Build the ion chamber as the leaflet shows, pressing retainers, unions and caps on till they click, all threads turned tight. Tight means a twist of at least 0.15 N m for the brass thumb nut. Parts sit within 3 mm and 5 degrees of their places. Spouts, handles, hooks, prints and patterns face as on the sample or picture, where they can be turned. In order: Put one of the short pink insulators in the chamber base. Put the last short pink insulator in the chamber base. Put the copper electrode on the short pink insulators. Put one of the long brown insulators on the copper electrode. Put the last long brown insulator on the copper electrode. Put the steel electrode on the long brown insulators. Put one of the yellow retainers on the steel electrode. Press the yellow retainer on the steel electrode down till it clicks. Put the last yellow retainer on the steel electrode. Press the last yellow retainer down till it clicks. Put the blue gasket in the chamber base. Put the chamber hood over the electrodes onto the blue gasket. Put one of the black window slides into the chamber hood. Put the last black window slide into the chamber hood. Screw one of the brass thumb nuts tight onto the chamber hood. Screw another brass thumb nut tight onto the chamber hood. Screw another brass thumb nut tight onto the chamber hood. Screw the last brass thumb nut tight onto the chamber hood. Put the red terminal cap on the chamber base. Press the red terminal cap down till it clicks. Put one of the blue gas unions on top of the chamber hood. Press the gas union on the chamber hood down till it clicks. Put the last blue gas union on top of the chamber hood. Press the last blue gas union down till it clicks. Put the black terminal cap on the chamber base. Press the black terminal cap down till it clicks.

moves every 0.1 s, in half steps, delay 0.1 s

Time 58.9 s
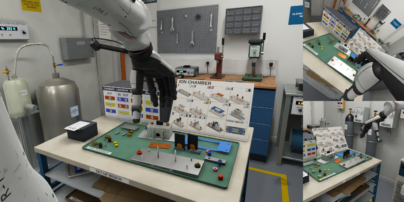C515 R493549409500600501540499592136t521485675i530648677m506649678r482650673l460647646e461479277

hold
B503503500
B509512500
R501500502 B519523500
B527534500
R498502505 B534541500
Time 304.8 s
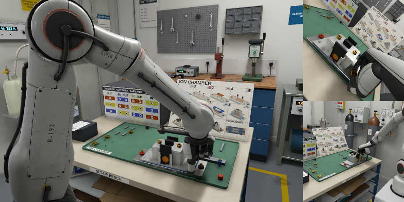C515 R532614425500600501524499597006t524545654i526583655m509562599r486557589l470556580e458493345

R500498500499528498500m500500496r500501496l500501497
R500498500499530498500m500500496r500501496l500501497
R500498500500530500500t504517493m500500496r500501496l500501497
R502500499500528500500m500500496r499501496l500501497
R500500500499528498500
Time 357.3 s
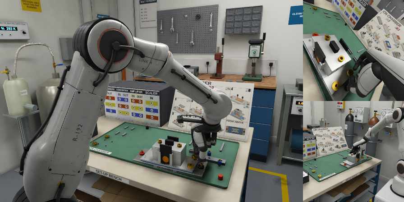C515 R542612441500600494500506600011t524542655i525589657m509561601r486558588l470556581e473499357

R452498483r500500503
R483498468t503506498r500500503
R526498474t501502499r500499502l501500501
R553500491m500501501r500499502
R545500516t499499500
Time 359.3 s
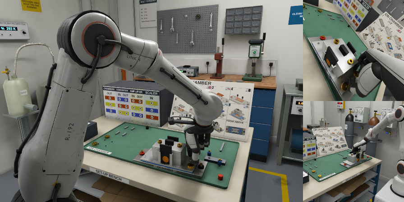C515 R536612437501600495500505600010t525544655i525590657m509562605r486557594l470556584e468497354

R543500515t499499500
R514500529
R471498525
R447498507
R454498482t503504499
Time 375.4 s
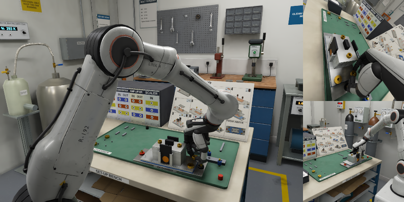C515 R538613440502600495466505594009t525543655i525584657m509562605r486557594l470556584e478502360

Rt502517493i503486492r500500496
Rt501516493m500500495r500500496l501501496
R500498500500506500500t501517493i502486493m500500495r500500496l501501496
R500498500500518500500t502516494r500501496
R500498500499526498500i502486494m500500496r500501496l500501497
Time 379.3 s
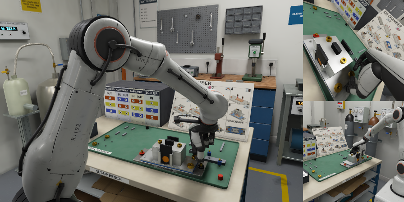C515 R539612441501600494501506600014t522540655i525589656m509562598r486559586l469557577e471498357

R505500476r500499502
R535498485t501501500i500500501m500500503r500500503l501499503
R541498505501500502500t500499500r500500503l501499504
R525500518m500500503l500500502
R491500521i500499499m500500502r500499502l500500501
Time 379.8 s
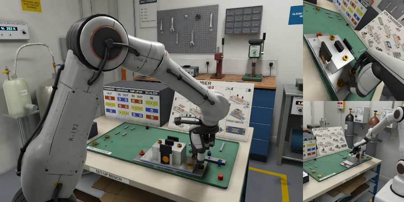C515 R541612439501600494500506600010t524545655i525590657m509562601r486558590l470556582e472499356

R462498512m500500503r500499502l501499501
R456498494
R472498479t503504499
R505498476t502504499
R535498485t501501499l500500501
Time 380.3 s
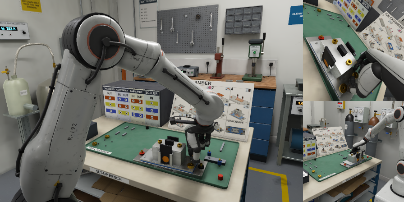C515 R536613439501600494500506600011t524543655i525589656m509562604r486557593l470555583e469497355

R542500502r500500501
R525500520t500499500
R492498523m500500501
R462498513
R456500494t501502500
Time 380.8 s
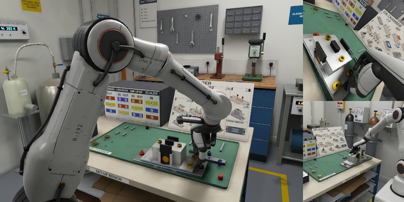C515 R541612441500600494500506600012t523542655i525590656m509562605r486557594l470555584e473499357

R471500477
R503498477t502504499
R535498485t500501500
R534500499500494500500
R506500508500482500500
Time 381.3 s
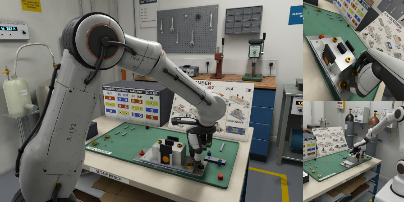C515 R539612438501600495500505600011t525544654i525591657m509562605r486557594l470555584e470498355

R485500511500472500500
R487498505500470500500i500499500
R496500500500470500500
R500504500500470500500
R500506500500476500500
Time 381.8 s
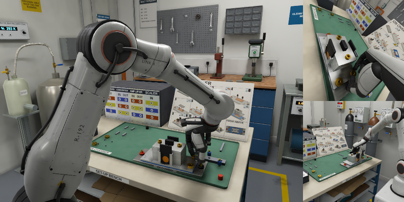C515 R539613440503600495477506597010t524544655i525589656m509562605r486557594l470555584e475501358

hold
R499500498499498503500
Ri500500501
R497502499500500500500
Ri500501501
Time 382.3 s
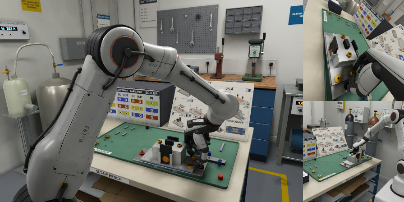C515 R539613440502600495466506594010t524544655i525589656m509562605r486557594l470555584e478502360

hold
R499500498t501501499
R498498501
R498496501498502501500t500500499i500496501
Rt500501500i500495500
Rt500501500i500495500
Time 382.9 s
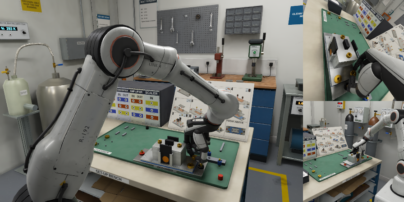C515 R539613440502600494466506594010t524543655i525587657m509562605r486557594l470555584e478502360

Ri500499499
Rt501507498i501494497m500500498r500500498l501500499
Rt501513495i502489494m500499495r500500496l501501496
Rt502517493i503485492r500500496
Rm500500495r500500496l501501496
R497498499500506500500t502516493i503486493m500500495r500500496l501501497
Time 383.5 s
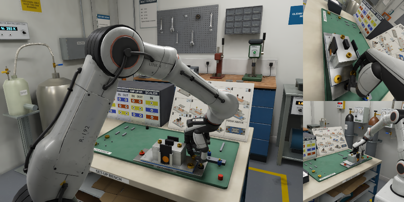C515 R539613440502600494466506594006t525545654i526584656m509561601r486557590l470556581e478502360

R497498499500518500500r500501496l501501497
R497496499500526500500m500500496r500501496l500501497
R497496499500528500500m500500496r500501496l500501497
R497498499501528497500
R498498501501530497500m500501496r500501496l500501497
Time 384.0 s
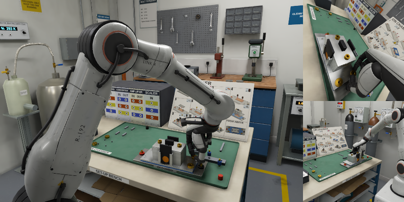C515 R539613440501600494485506599006t525546654i526584656m509561593r486558584l470558575e475501359

R498496501500530500500
R498498501500528500500
R498498501499528498500t502516493m500502498r499502498l500501499
R498496501499530498500
R500496500499530498500
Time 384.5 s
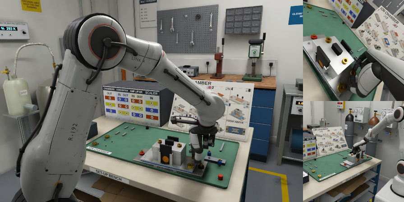C515 R539613440499600494512506599007t525546654i526584656m509564589r486560580l469559573e470498356

R500498500499528498500
R498498501502522499500
hold
hold
R499498498
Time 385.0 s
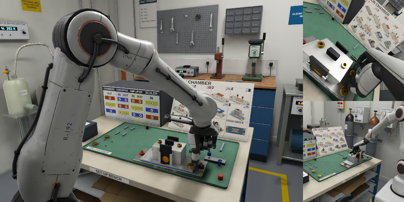C515 R539613439498600495529505595007t525546654i526584656m509564589r486560579l469560572e466496354

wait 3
Rt502514495i502488495r500501500
Rt501506498i501495498
Rt500499500i499500500r500499500
R498500501i500501500r500499500
Rt500498499i500501499
Ri500502499
Rt500499500
hold
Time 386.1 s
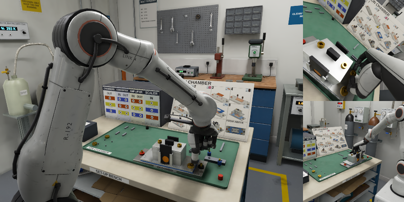C515 R539613440498600495529505595012t525542654i526586656m509564589r486560580l469560572e466496354

R499498498
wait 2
R497494499500484500500
R498492501497470499500t500501500i500502500m500498505r500499502l500499502
R511494506497464499500t500502500i499502500m500499508r500498509l500497507
R516498513500464500500i499502501m500499508l500498505
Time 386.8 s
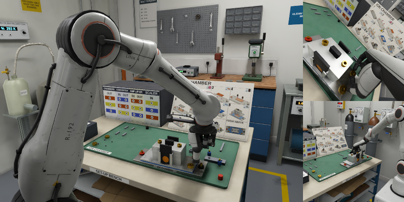C515 R539612440500600494516506599012t525542654i526588656m509563592r486559581l469559574e467497354

R493498509501476502500m499500509r500499505l501498507
R464500502501490502500m499499507r500500503l502498504
R462500487t501504500m500500503r500500503
R484502476m500500502l501500502
R522498480r500500502
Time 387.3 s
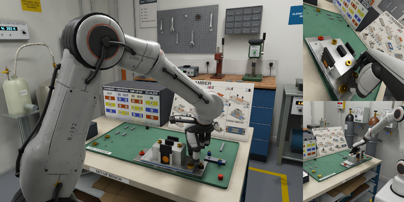C515 R536612440501600494500506600011t524544655i525590657m509562602r486557590l470555582e469498356

R543498493t500499500m500500502r500500502l500500502
R537500511t500499500m500500502
R509500522i500498499
R475498519r500500501
R455498506
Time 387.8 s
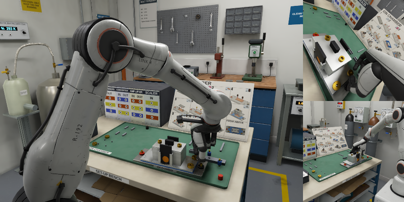C515 R541612441500600494501506600012t524543655i525590657m509562605r486557593l470555584e473499357

R460498488
R486498476t503504499
R521498478t501502499
R542500491m500500501
R535500511
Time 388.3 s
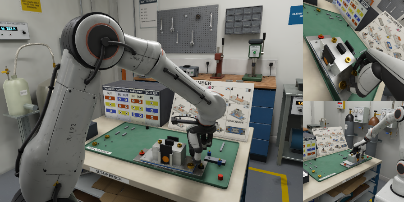C515 R539612438500600494501506600011t525544654i525591657m509562605r486557593l470555584e469497355

R510500524
R475498519
R456498503
R462498487t502503500
R486500478t502504500
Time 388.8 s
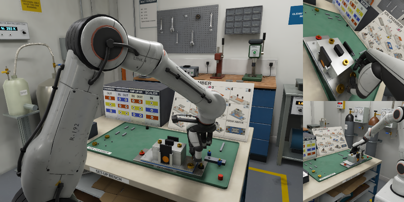C515 R537612441500600494501506600013t523542655i525590657m509562605r486557593l470555584e471498356

R521500478
R539498490500498500500t500500499
R521500504500488500500t500499500
R494500511500476500500
R484500509500470500500
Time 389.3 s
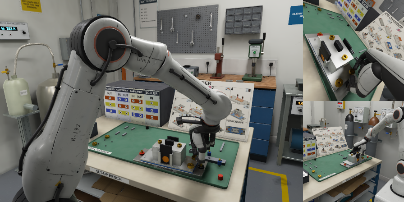C515 R540612439501600494494506600010t525544654i525590657m509562605r486557593l470555584e472499356

R493498503500470500500
R497500499500470500500
R500502500501472502500
R499502498499482503500
hold
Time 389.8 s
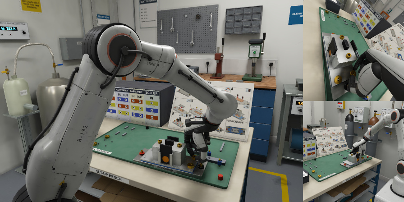C515 R539613440503600494468506594011t525544655i525590657m509562605r486557593l470555584e477502360

R497500499500498500500
hold
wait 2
R498498501
R499500503i500497500
Ri501495500
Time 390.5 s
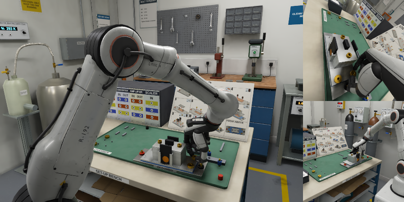C515 R539613440502600494466506594011t525543655i525590657m509562605r486557593l470555584e478502360

hold
R497498499502500499500i501495500
Ri500498500
Rt500507497i500495497m500500498r500500499l500500499
Rt501513495i501490494m500499495r500500496l501500496
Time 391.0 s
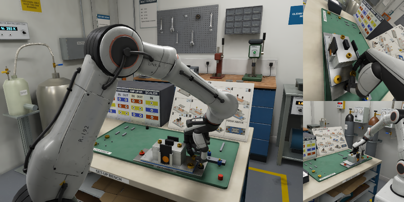C515 R539613440503600495466506594010t525542655i526585657m509562605r486557593l470555584e478502360

Rt502517493i503486492
R498498501500502500500m500500495r500500496l501501496
R498498501500512500500t502517494i503486493m500500495r500500496l501501496
R497498499500524500500r500500496
R497498499500528500500m500500496r499501496l500501497
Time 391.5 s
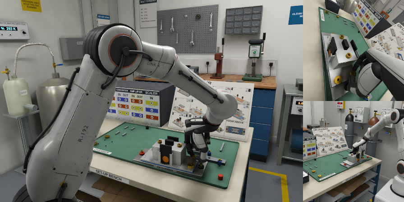C515 R539613440502600495472506596006t525545654i527583656m509561597r486557587l470556578e477502360

R500498500500528500500m500500496r499501496l500501497
R500498500500528500500
R498498501500530500500m500501496r500501497l500501497
R498498501502530499500
R498498501502528499500
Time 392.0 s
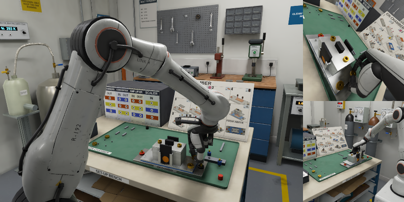C515 R539613440500600494499506600006t523545654i527583656m509562591r486558582l469558574e472499357

R500498500499528498500m500502498r500502498l500501499
R500498500499530498500
R500498500499530498500
R498498501500528500500t505516493i501487494r499502499
R498498501502516499500
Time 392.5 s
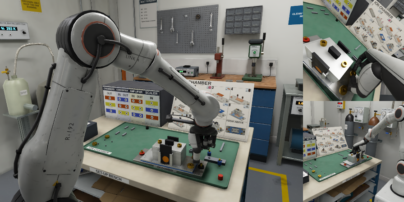C515 R539613440498600494525506597007t522545654i527583656m509564589r486560580l469559572e467497355

hold
R501498502499502498500
hold
hold
R500498500
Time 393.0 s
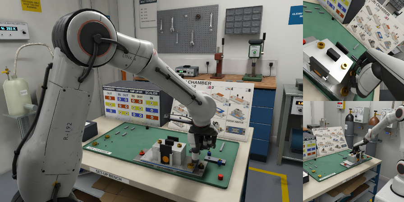C515 R539613440499600495530505595007t523545654i526583656m509564589r485561579l469559572e466496354

hold
hold
hold
R499498498
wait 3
Rt505515494i503488494
Rt502507497i501494497
Rt499500500i499500500
Rt499499500i499501500r501500500l499500500
Rt500499500i500501500
Rt501498500i500502500
Rr499500500l501500500
Rt501498500i500502500
Rm500500501r499500501l501500501
Rt500501500i499503500m500499507r500498506l501498505
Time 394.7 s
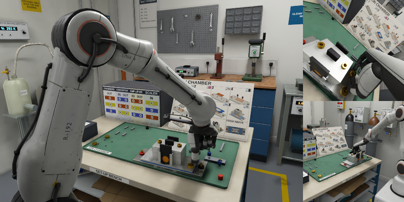C515 R539613440499600495530505595012t524542654i525587657m509564589r486561579l468559572e466496354

Rt500502500m500499508r500498505l501499505
Rm500500508r500497509l501499504
Rm500500508l501500502
Rm500500503r500499507l500500502
Rt501501500m500500503r500500503l500500502
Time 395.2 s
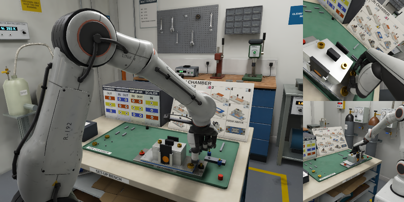C515 R539613440499600495530505595012t524543654i525590657m509563601r486557590l469558578e466496354

Rm500499502r500500502l500500502
R498498501500490500500t501502500l501500502
R498496501500476500500m500499502
R506496504500466500500l501499502
R517498510501464502500
